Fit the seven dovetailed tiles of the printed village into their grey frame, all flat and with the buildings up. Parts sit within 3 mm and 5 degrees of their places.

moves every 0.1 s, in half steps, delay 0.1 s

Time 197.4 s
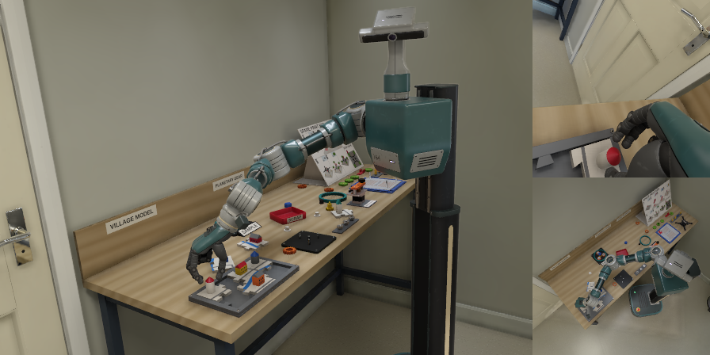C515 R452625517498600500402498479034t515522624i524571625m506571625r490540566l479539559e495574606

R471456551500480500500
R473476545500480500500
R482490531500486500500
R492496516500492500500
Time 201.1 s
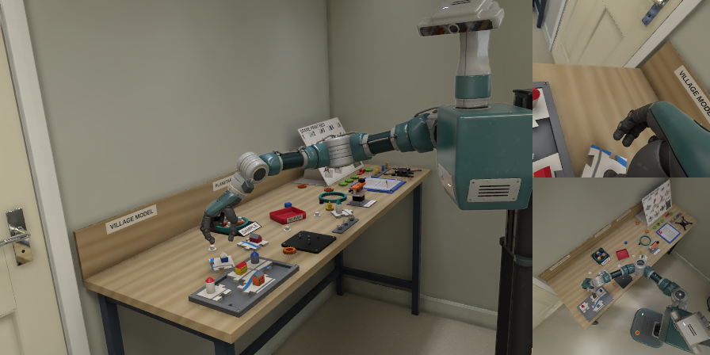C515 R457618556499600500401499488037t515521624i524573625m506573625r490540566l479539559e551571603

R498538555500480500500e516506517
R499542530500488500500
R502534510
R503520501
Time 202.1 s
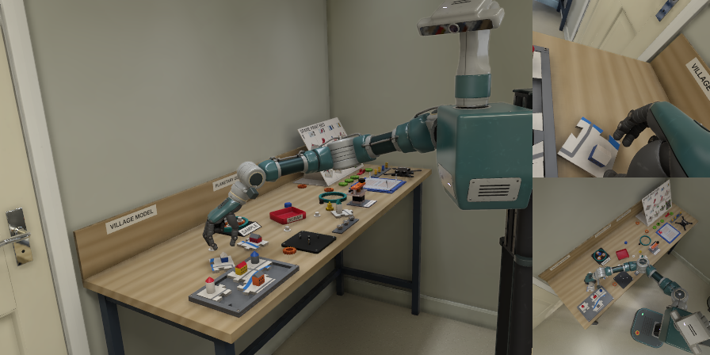C515 R456628567500600499403500475037t515521624i524573625m506573625r490540566l479539559e555574607

R501500493t500502500i500498500m500498500
R500510489t500505500
R501522487t500502500
R501534487t500502500i500499500m500498500
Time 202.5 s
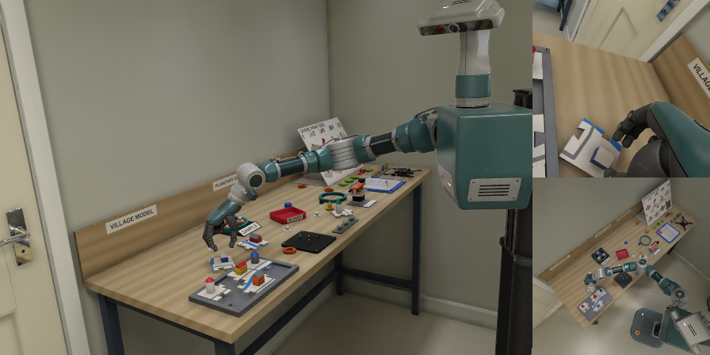C515 R456630565500600499403500475033t515524624i524571625m506571625r490540566l479539559e555574607

R501540491t500508499i500496500m500495499r500500498l500500498
R502532495t500504500i500496500m501495500r499500500l500500501
R501516497t500504500i500491500m501495500r500500501l500500501
R502506499i500495500m500496500l500500501
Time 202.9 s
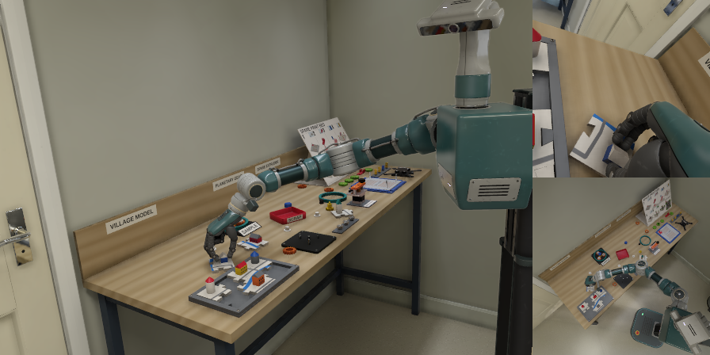C515 R456637564500600499403500475023t515529624i524567625m506566625r490540565l479539559e554578604

Rt500502500i500495500m500495500
Rt499500500i500499500m500496500
Rt500506499i499497499m500498499r500500499l500500499
Rt501514496i499494498m499496497r500500497l501500497
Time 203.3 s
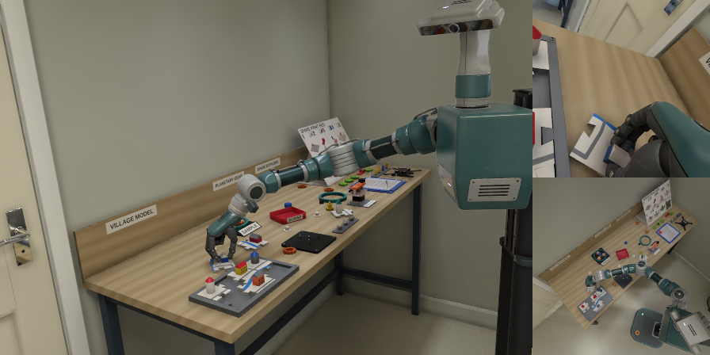C515 R456637564500600499403500475019t515528624i524562625m507562625r490540566l478539560e554578604

Rt502520494i499491497m499493497
R504494498t502518494m500493497r500500497l501501497
R503488497t502518494i499490497m500491497r500500497l501500497
R501478497r500500497l500500498
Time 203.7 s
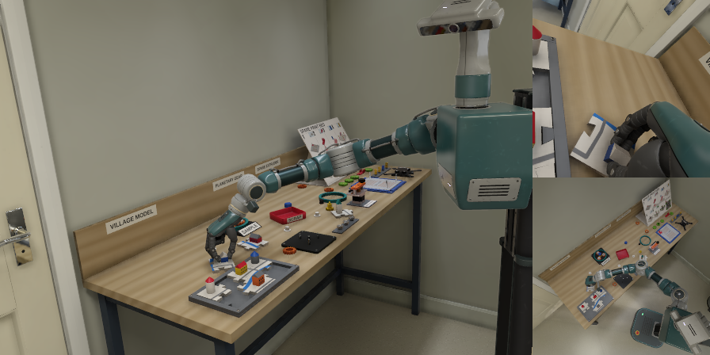C515 R456636564500600499403500475016t515531624i524562625m507562625r490540562l479540556e555578604

R501472497i498490497r500500497l500500498
R501474497r500500497l500500498
R503482497
Rr500501497l500501498
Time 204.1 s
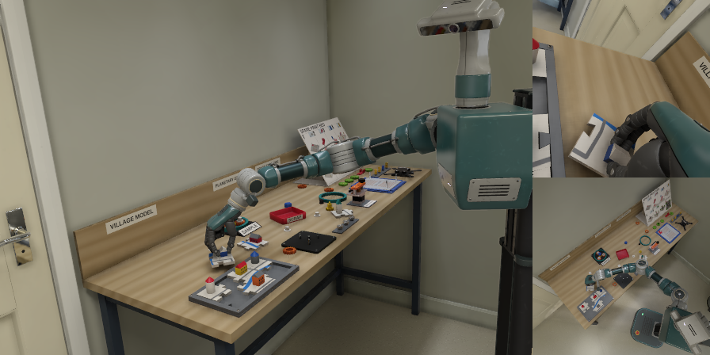C515 R456632564500600499403500475016t515531624i524562625m506562625r491540559l479540553e554576605

hold
hold
R503494497r499501499l500501499
R505484496
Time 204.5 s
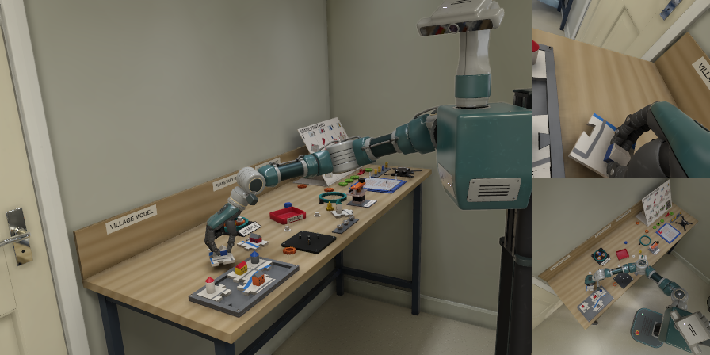C515 R456631564500600499403500475016t515531624i524562625m506562625r490541557l478541552e555576605

R516466491501508502500
R532452483500518500500r500502499
R555446471500532500500e513478527
R576450458500544500500
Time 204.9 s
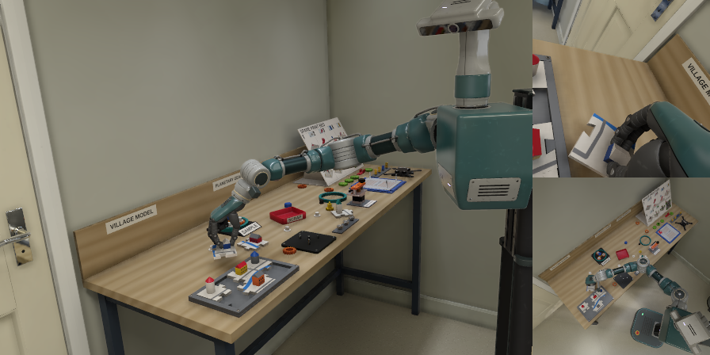C515 R462623561500600499401500488016t515531624i524562625m506562625r490543556l478541551e557573610

R594464449500556500500
R604484443499564498500
R608500441499564498500
R600510444500560500500
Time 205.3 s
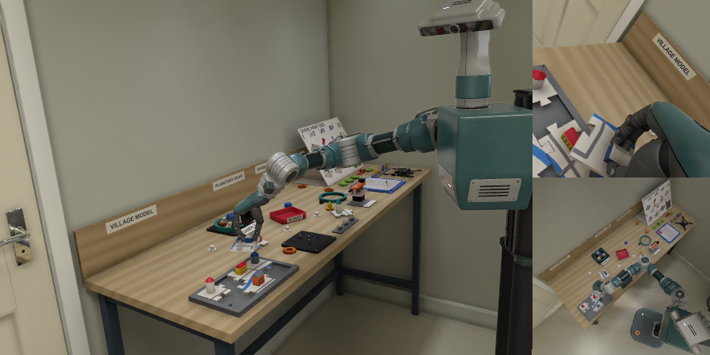C515 R483618550499600499405499530016t515531624i524562625m506562625r490543556l478541551e558575610

R584526453500550500500e486532465
R565540463501538497500
R540546477501524497500
R521544489501512497500
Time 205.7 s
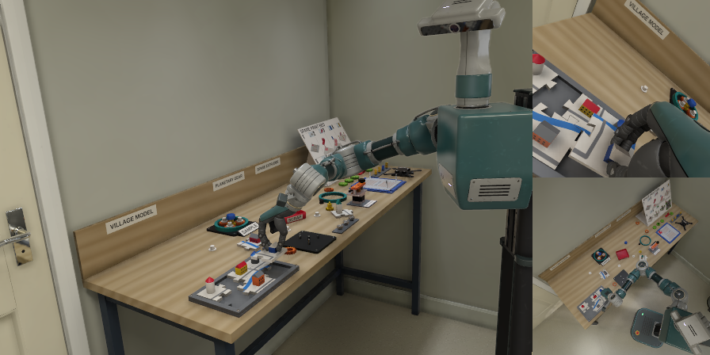C515 R496625543498600499417499556016t515531624i524562625m506562625r490543556l478541551e556582603

R509532496
R505516496
R503506497500500500500
R501504497
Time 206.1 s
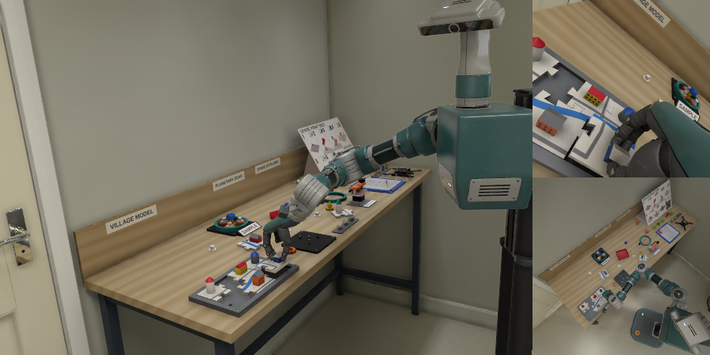C515 R497630542499600499418500558016t515531624i524562625m506562625r490543556l478541551e557584603

hold
hold
hold
R503502497501500502500
R503504497503500503500
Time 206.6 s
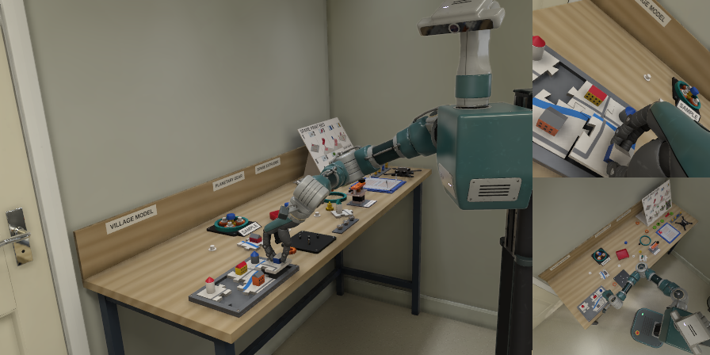C515 R497630542499600499418499558016t515531624i524562625m506562625r490543556l478541551e557585603

R502508499
R502508499
R502508499
R501506497
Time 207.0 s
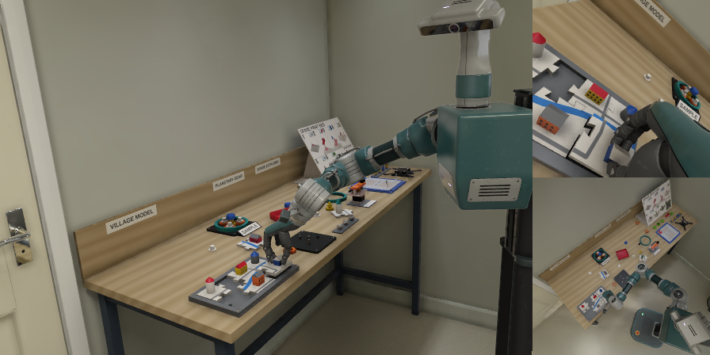C515 R497632543498600500418498558016t515531624i524562625m506562625r490543556l478541551e557585602

R501508497
R501508497
hold
R501502497
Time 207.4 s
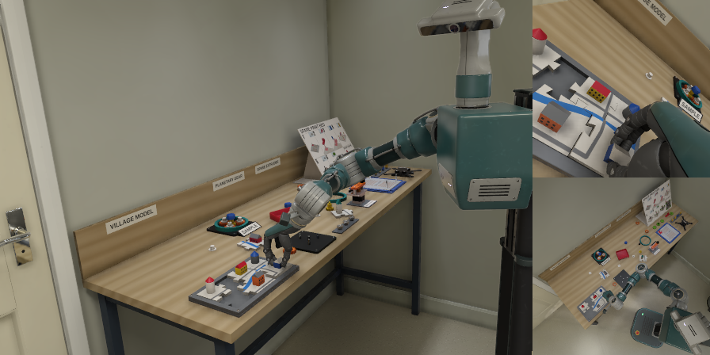C515 R497634542498600500418498558016t515531624i524562625m506562625r490543556l478541551e557586602

hold
hold
hold
R502502499
R502504499
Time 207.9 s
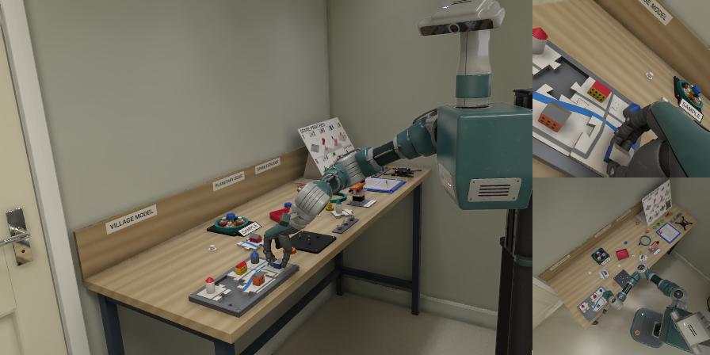C515 R497634542498600500418498558016t515531624i524562625m506562625r490543556l478541551e557586602

R502506499
R501508497
hold
R503504497t502513496i499493498m499493497
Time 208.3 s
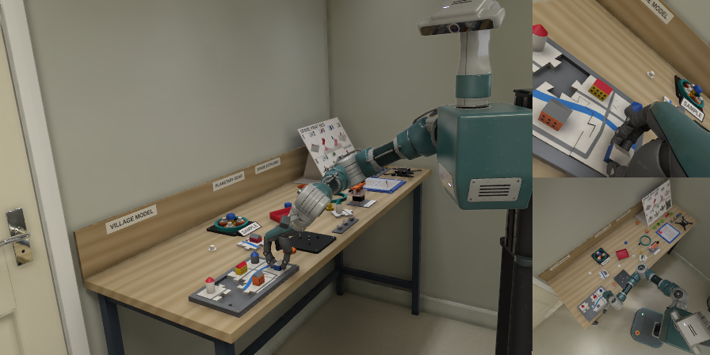C515 R497636542498600500418498558016t515531624i524562625m506562625r490543556l478541551e558587602

Rt501505499i500497499m500498499
Rt500499500i500501500m500501500
R502500499t500499500i500501500m500501500
Rt500498500i500502500m500502500
Rt500498500i500502500m500502500
Rt500496500i500504500m500503500
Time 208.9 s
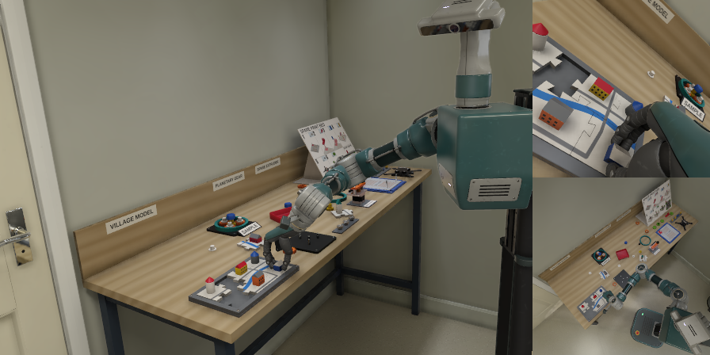C515 R497636542498600500418498558021t515529624i524564625m506565625r490543556l478541551e558587602

Ri500503500
Rt500497500
Rt500498500m500501500
hold
R501494497
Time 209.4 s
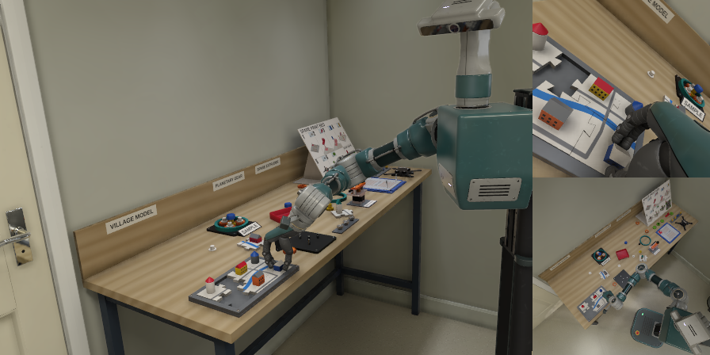C515 R497636543498600500418498558027t515525624i524567625m506567625r490543556l478541551e558587602

R504484498t500501500
R506464504i500501500m500501500r500498502l500499501e497480514
R510442513500498500500t500498500i500504500m500504500r500499504l500499503e499468524
R518424534500494500500r500498507l501497504e514460544
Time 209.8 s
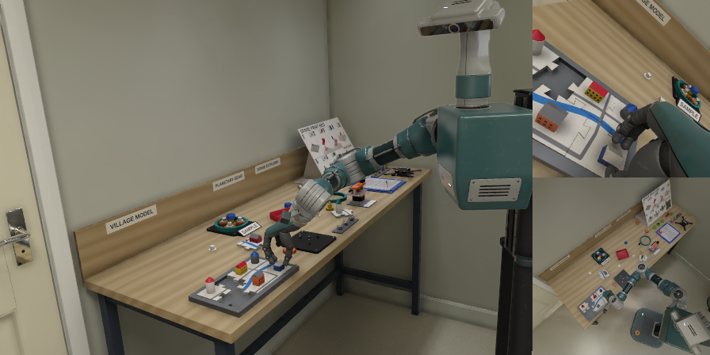C515 R498631543498600500418498558027t515526624i524568625m506568625r490542557l478541552e557585603

R532416558500492500500t500497501l501499505e535458564
R545424583500490500500r500500504e561452585
R554440601500488500500r500500502l500500503e586448595
R558464610500486500500r500500502
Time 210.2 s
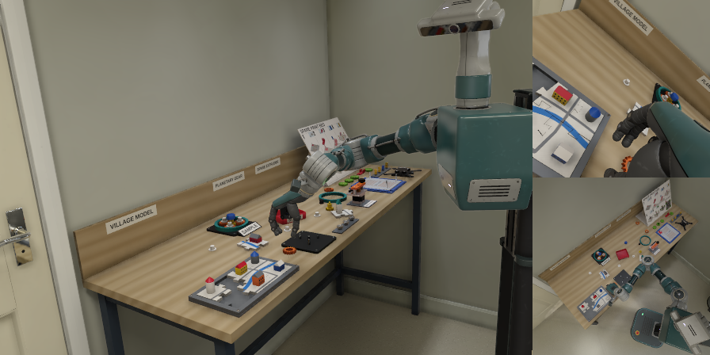C515 R507614561497600500414498551034t515522625i524571625m506572625r490541564l479539557e569574621

R559484614499482498500l500500502
R559496614501480497500r500500502
R561498613502480499500r500499501
R562498615500480500500r500499501
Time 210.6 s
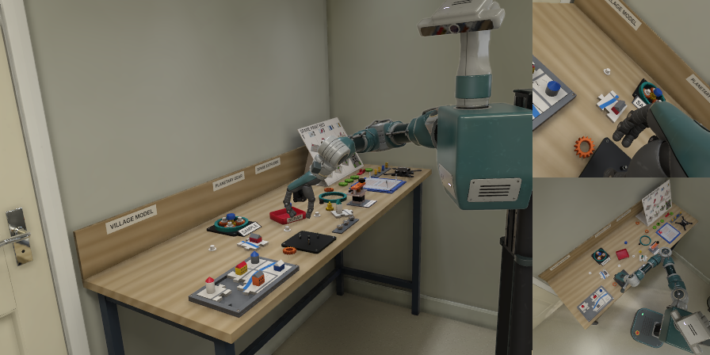C515 R519612585498600500408498539034t515522625i524571625m506572625r490541566l478539559e599563637

R561498618500478500500
R560498616502476499500
R560498616501476497500
R562500615499474498500
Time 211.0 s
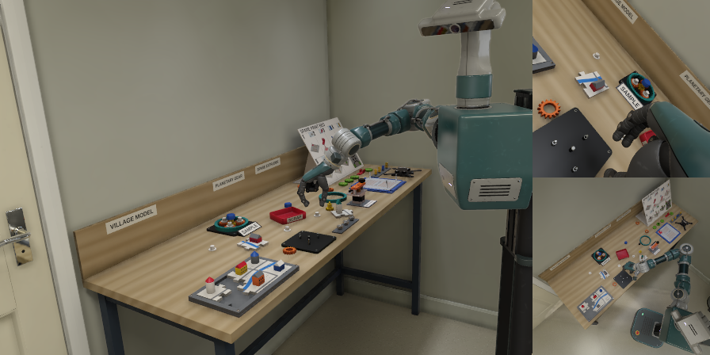C515 R532612610500600500403500523034t515522625i524571625m506572625r490540566l478539559e630547639

R561498613500472500500e598442475
R556498607500472500500
R551498600501474502500
R550500596502474499500e537486485
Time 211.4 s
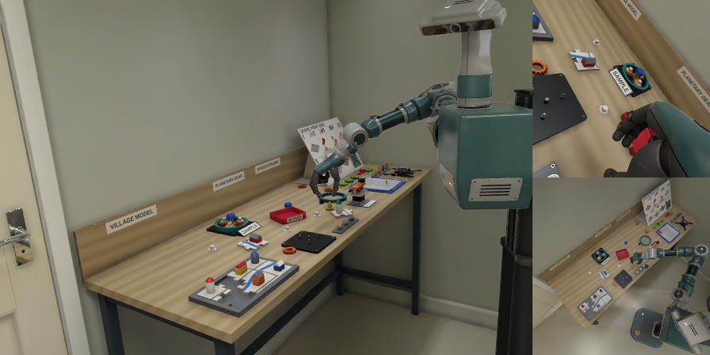C515 R543612631500600499400500506034t515522625i524571625m506572625r490540566l478539559e644538636

R549500594502472499500e529510491
R546508587500472500500e520524496
R540522572500476500500
R529532551500482500500
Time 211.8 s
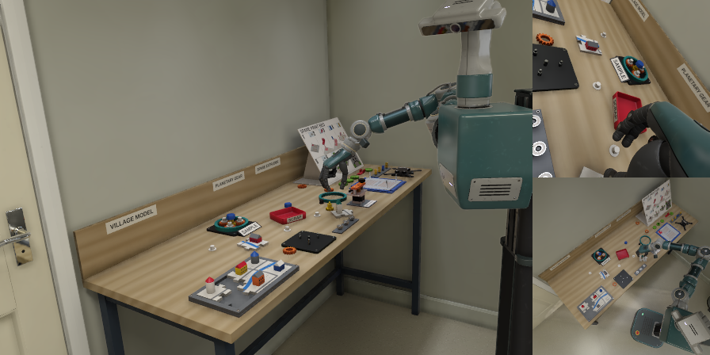C515 R553613651499600500401499487034t515522625i524571625m506572625r490540566l478539559e650538633

R516540528502488499500
R507536512502494499500
R503524503
R501510497
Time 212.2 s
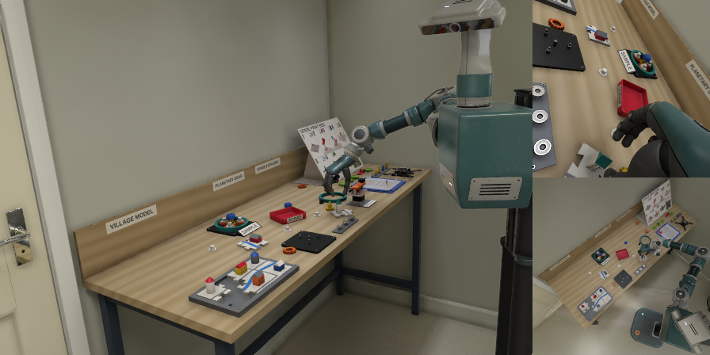C515 R556621657500600500402500480034t515522625i524571625m506572625r490540566l478539559e649542634

R500502496
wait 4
R498498496
hold
R498498496
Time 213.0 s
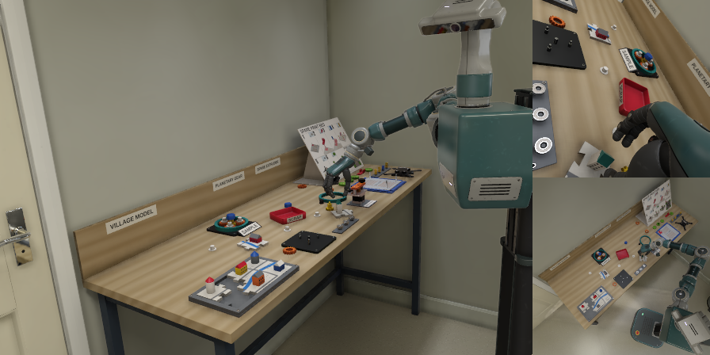C515 R556622657500600500402500480034t515522625i524571625m506572625r490540566l478539559e648542634

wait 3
R500502496
R500510496
R500520494t500501500i500499500m500499500
R500532494
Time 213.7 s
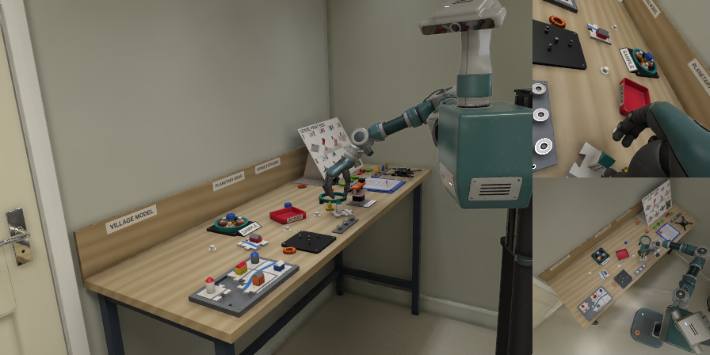C515 R555623656500600500402500480034t515522625i524571625m506572625r490540566l478539559e648542635

R500542496t500503500i500497500m500497500
R500544496t500505499m500499500
R499536498t501510498i499495499m500496499r500500498l501500498
R501524497t500505500i500495500m500496500r499500500l501500500
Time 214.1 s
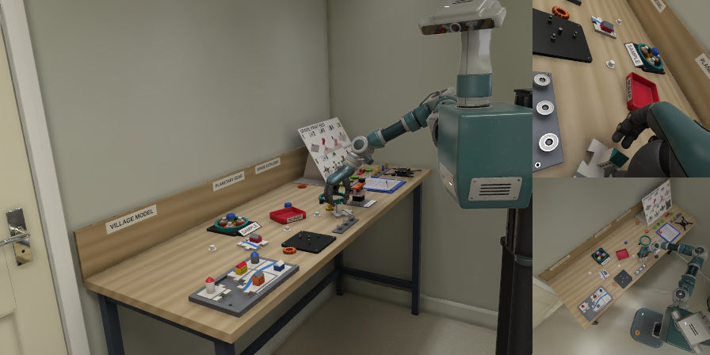C515 R555632656500600500402500480028t515526624i524568625m506569625r490540566l478539559e644544636

R500512496i500495500m500491500r500500501l500500501
Rt499501501m500496501r500500501
Rt500503500i500495500m500495500
Rt500503499i500499499m500499499
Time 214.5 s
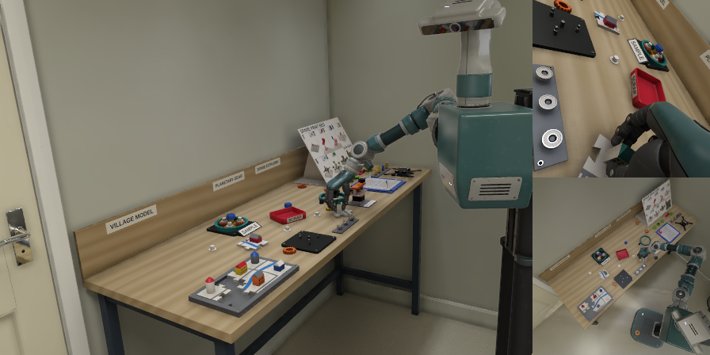C515 R555635656500600500402500480018t515530625i524563625m506563626r490540566l478539560e644544636

Rt501510497i499496499m500495498r500500498l501500498
Rt501517494i499493497m499492496r500500497
Rt502519493i499491497m499491496r500500497l501500497
R501494497t501518494i499490497m499491496r500500497
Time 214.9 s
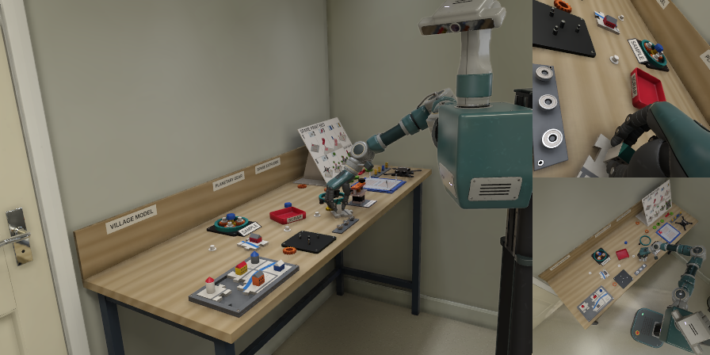C515 R555635656500600500402500480014t516533624i524562625m506561625r490540564l479539558e644544636

R501488497r500500497l501500497
R501478497t499515495i498493498m500490496r500500497
R501472497t498509497i499497499m501492497r500500497l500500498
R501476497r500500497l500500498
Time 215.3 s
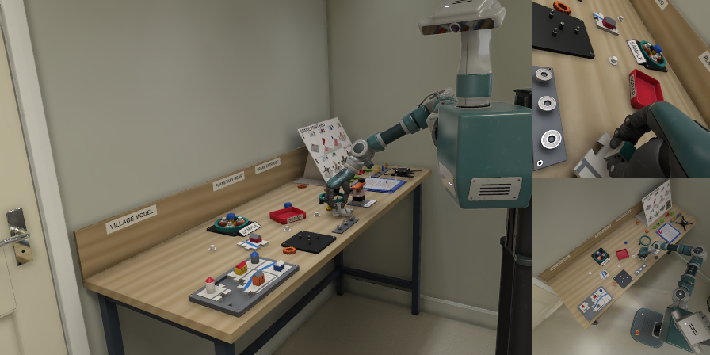C515 R555632656500600500402500480010t517535623i524559624m505561625r490540561l479539555e645543636

R499484498l500500498
R499490498r500501498l500501498
hold
hold
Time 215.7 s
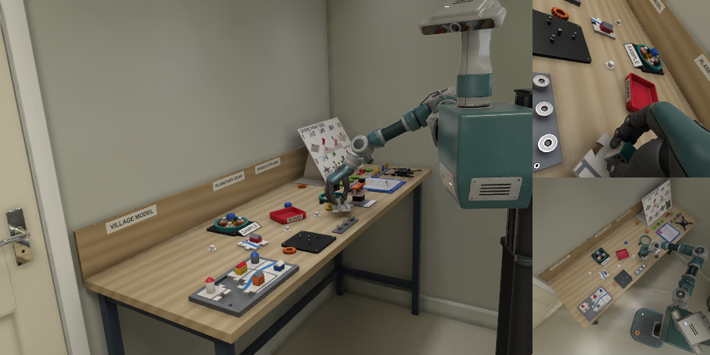C515 R555629656500600500402500480011t516534623i524559624m506562625r490540558l479540552e646543635

Rr499501499l500501499
hold
R500494496
R497484493i499498499r500502499l500501499
R491462482500502500500
R478444466500504500500
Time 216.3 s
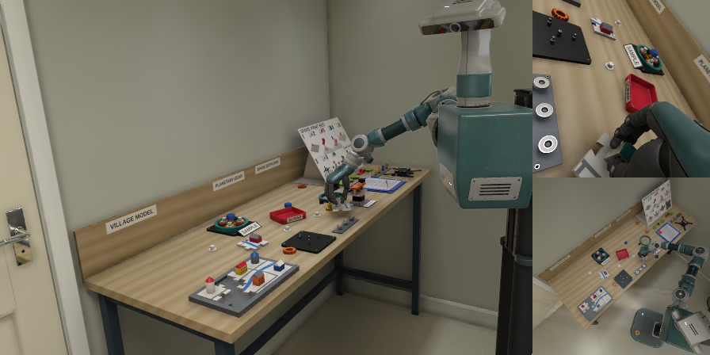C515 R555627655500600500402500480011t516534623i524559624m506562625r490542556l478542551e647542635

R461434442500506500500
R445436423500510500500
R434454406501512502500
R425476395501512502500t497509497
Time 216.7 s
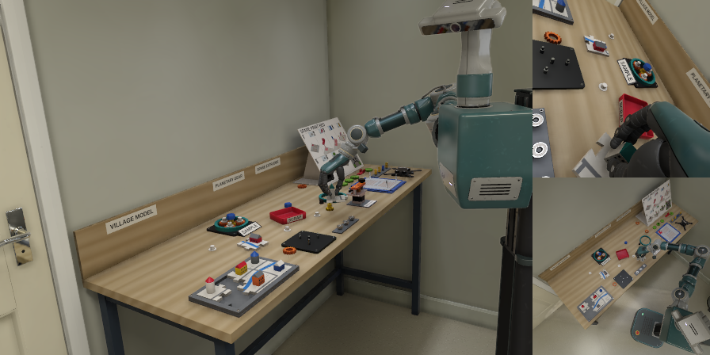C515 R548616645500600500401500485011t516534623i524559624m506562625r490543556l478542551e646539635

R421490390500512500500
R421496390500514500500
R421498392501514502500t498510497
R423500391501514502500
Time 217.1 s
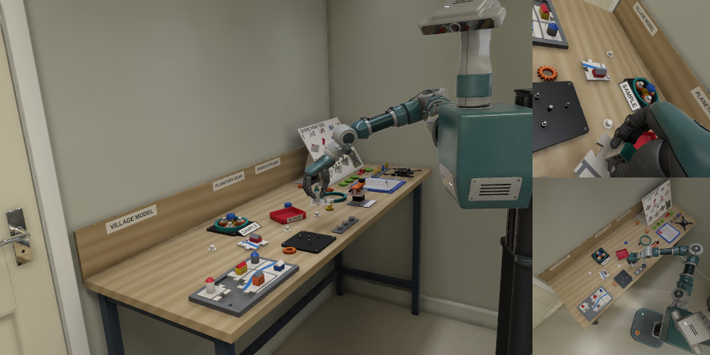C515 R531612623500600501400500493011t516534623i524559624m506562625r490543556l478542551e634544639

R423498391501514502500t498512496i499497499m500491496
R423498389501514502500
R423498391501514502500e377558483
R423498391501514502500e375550473
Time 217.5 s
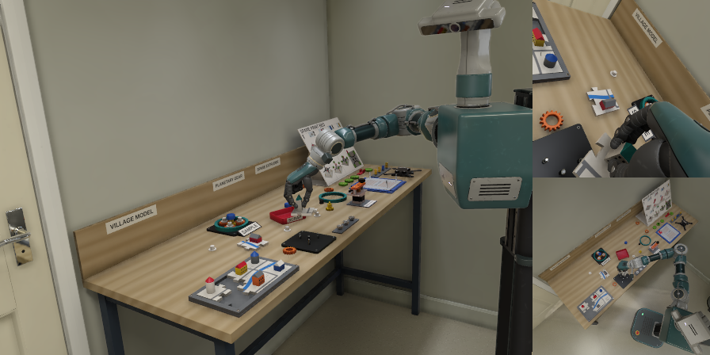C515 R515612600499600501400499503011t515534623i524559624m507562625r490543556l478542551e612557640

R423498391501512502500e371544458
R425500390503512501500e372542444
R425500390503514501500e376536434
R425498390501514502500e379530420
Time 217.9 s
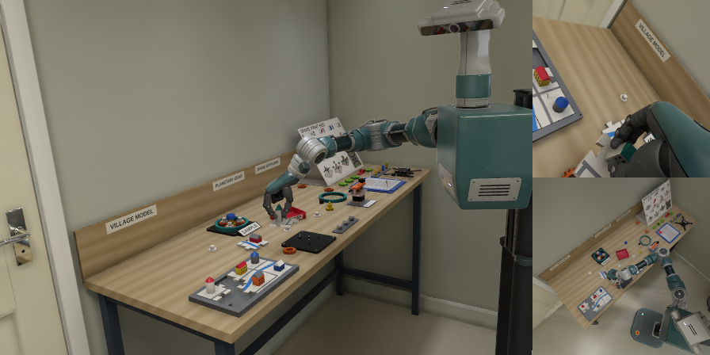C515 R498612578499600502401498513011t515534623i524559624m507562625r490543556l478542551e584567631

R425498390501512502500e388522411
R425498390501512502500e395514402
R425500390501512502500t499513496m499490496
R428502391503512501500t499515495i499496499m499489495
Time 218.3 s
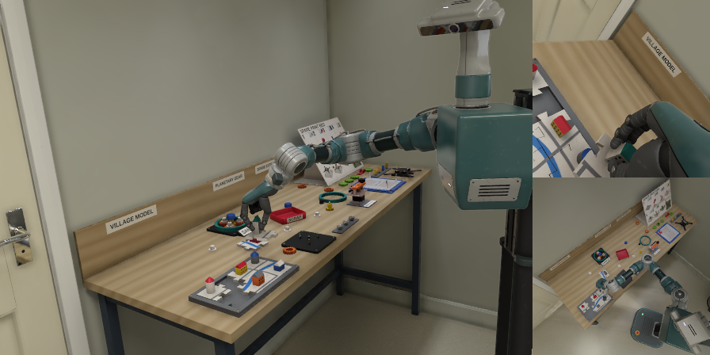C515 R479612552498600503403498523011t515534623i524559624m507562625r490543556l478542551e554572607

R433510398503512501500t499516495i499495499m499488495
R439520408501510502500
R452540431501508502500
R468556453501506502500e481516437
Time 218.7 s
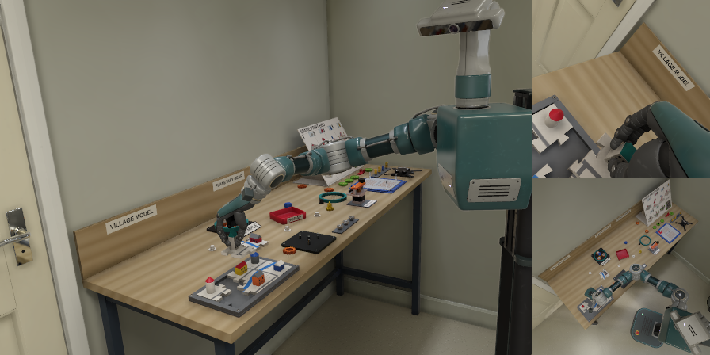C515 R466615534499600504405498531010t515535624i523558624m506562625r490543556l478542551e544573589

R483560474
R494552490
R500536496
R501518497
